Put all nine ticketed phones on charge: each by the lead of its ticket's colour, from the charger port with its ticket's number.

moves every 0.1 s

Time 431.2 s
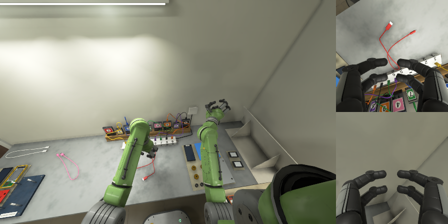C543 R579608384550493587565437458020t519482631i518518630m482518630r482482631e548638256 L469659328499600506405497530018t518517630i518483631m482484630r482517630e454615252

R532500479493517516500 L501505492501476498500e499512494
R539501472492521521500 L501507490501470498500e499513493
R539502468492521523500e501492508 L501507490501469498500e499509492
R538502465493521524500e501495509 L501507490501469498500e499504491
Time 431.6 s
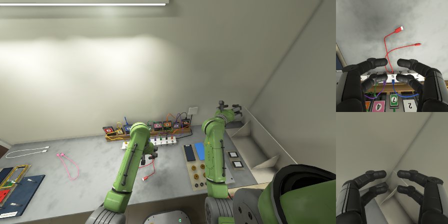C543 R595610372569519570568451446020t519482631i518518630m482518630r482482631e548635259 L470662325499600507401500489018t518517630i518483631m482484630r482517630e454620249

R536502462494521524500 L501507490501469498500
R535502460495521525500 L501506490501469498500e498503491
R535502457496521525500e504490510 L502507490501469498500e498505491
R535503456498521525500e506494509 L502507490501470498500e498503491
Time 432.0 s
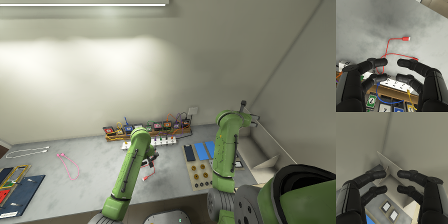C543 R610613355574547548564470429020t519482631i518518630m482518630r482482631e550630265 L471665321498600508415503447018t518517630i518483631m482484630r482517630e453622244

R535504456500521525500 L501508490501470498500
R537504458502521526500 L501507490501469498500
R537504461503520525500 L501508490500469498500e498504492
R535504468504517521500 L501508491500470497500e498506493
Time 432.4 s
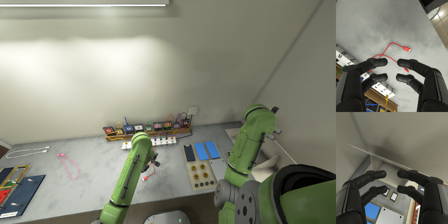C543 R624616339564571530549493413020t519482631i518518630m482518630r482482631e557625270 L471669317498600508446505416018t518517630i518483631m482484630r482517630e452622241

R530503476503513515500 L501508492501470497500
R525501485502508508500 L501508492500469498500
R519499491 L500508492499469498500
R510499495 L500508492499469498500e499504496
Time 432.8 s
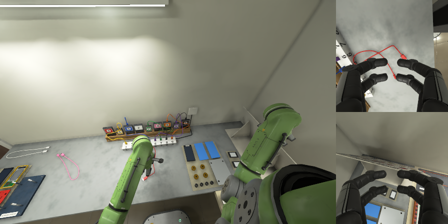C543 R634617334559577526541500409020t519482631i518518630m482518630r482482631e563621272 L472672315498600506487506401018t518517630i518483631m482484630r482517630e451622238

Re498491495 L499509492499469498500e499506497
Re496490494 L500509493499470498500
R498498499500500500500 L500508494498470498500
L500510495498469498500
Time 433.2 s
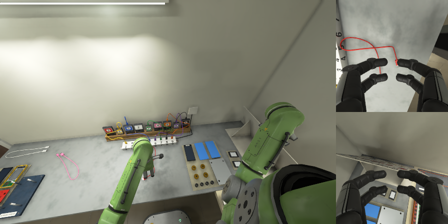C543 R634616334559577526541500409020t519482631i518518630m482518630r482482631e563619271 L472675312498600503530503405018t518517630i518483631m482484630r482517630e451622237

Re500499500 L500509496498470498500e500503501
L500508497498474498500e500503501
L499508498498480498500e500502501
Re500499500 L499511498499489499500e500503500
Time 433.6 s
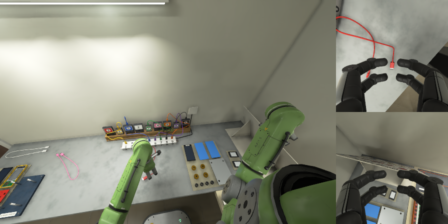C543 R634616334559577526541500409020t519482631i518518630m482518630r482482631e563618271 L472678311500600500558500419018t518517630i518483631m482484630r482517630e451622238

L499514498500496500500
L500510498
hold
hold
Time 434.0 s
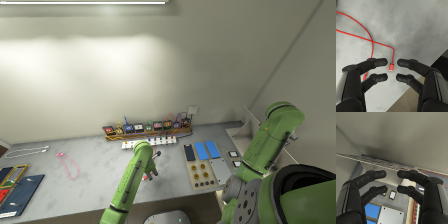C543 R634615334559577526541500409020t519482631i518518630m482518630r482482631e563618271 L472682311500600500561500421018t518517630i518483631m482484630r482517630e451624237

Re498496496 L499501499e500495499
L499507498500502500500e500497499
L500514497500504500500
L500520496500505500500
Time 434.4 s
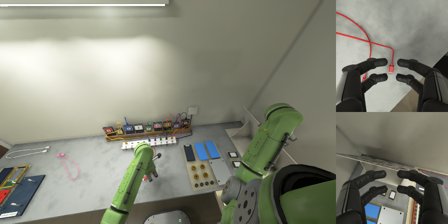C543 R634617334559577526541500409020t519482631i518518630m482518630r482482631e562618270 L472687311500600499558500419018t518517630i518483631m482484630r482517630e451625237

L501521497501506500500
L500520497501506500500
L500517498501504499500
L500515499500502499500
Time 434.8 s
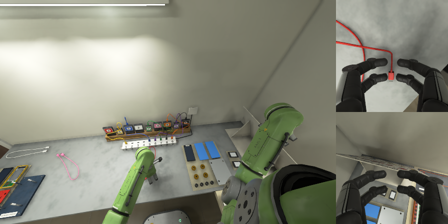C543 R634617334559577526541500409020t519482631i518518630m482518630r482482631e562618270 L473695310500600500553500415018t518517630i518483631m482484630r482517630e451628236

L500514499
L499512499
L499509499501500500500
L499506499
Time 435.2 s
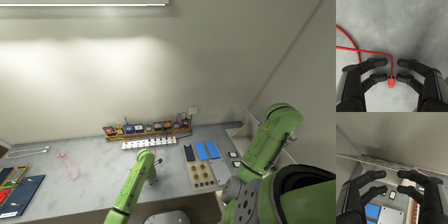C543 R634617334559577526541500409020t519482631i518518630m482518630r482482631e562618270 L473700310500600500552500415018t518517630i518483631m482484630r482517630e451629237

L500505499
hold
hold
L499502498t500497501i500502501m500502501r500498501
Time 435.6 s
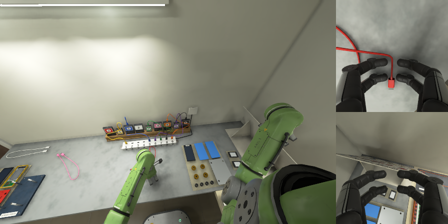C543 R634617334559577526541500409020t519482631i518518630m482518630r482482631e562618270 L473700311500600500552500415017t518517630i518484630m482484630r482517630e451630237

Lt500495501i500504501m500504501r500496501
Li500505500
Lt500496500i500505500m500505500r500495500
Lt500497500i500505500m500505500r500495500
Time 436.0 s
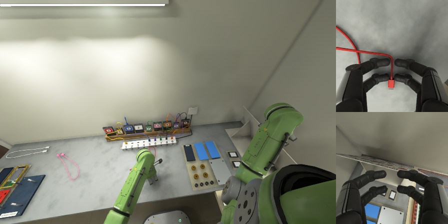C543 R634617334559577526541500409020t519482631i518518630m482518630r482482631e562618270 L473700311500600500552500415006t518511630i518489630m482488630r482512630e451630237

Lt500497500i500505500m500505500r500495500
Lt500497500i500505500m500505500r500496500
Lt500497500i500504500m500504500r500496500
Lt500497500i500505500m500499500r500501500
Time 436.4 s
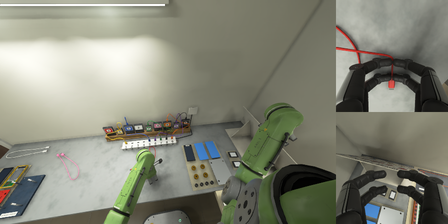C543 R634617334559577526541500409020t519482631i518518630m482518630r482482631e562618270 L473700311500600500552500415000t518508631i518493631m482492631r482509631e451630237

Lt500496500i500505500m500499500r500501500
Lt500496500i500505500
Lt500497497i500506496m500506497r500494497
Lt500496497i500507496m500507497r500493497
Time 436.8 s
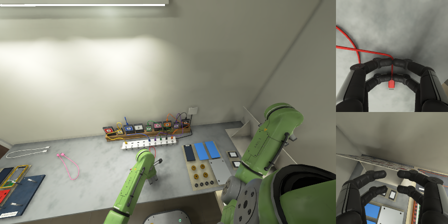C543 R634617334559577526541500409020t519482631i518518630m482518630r482482631e562618270 L473700311500600501552500415000t518508631i518494631m482492630r482508630e451630237

hold
Li500506497m500505498r500495498
Lr500494498
Li500508496m500506497r500494497
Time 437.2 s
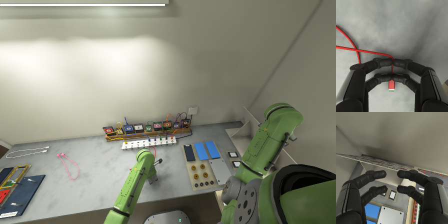C543 R634617334559577526541500409020t519482631i518518630m482518630r482482631e562618270 L473700311500600501552500415000t518508631i518494631m482493630r482508630e451630237

L499502498t500495497i500508495m500507496r500493496
L499500498
L499496498t500494497i500509495m500508496r500492496
L499489498t500494496i500510494m500509495
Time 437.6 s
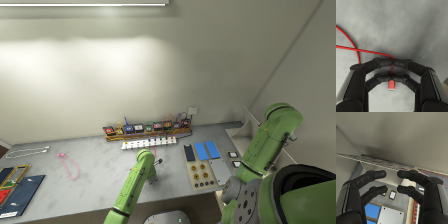C543 R634617334559577526541500409020t519482631i518518630m482518630r482482631e562618270 L472699310500600500552500415000t518508631i518494631m482493630r482508630e451629236

L500482499t500493496i500511494r500491495
L500477499i500512493m500510494r500490494
L499475499500502500500t500492495m500511494r500489494
L499477501500509501500i500513492m500512493r500488493
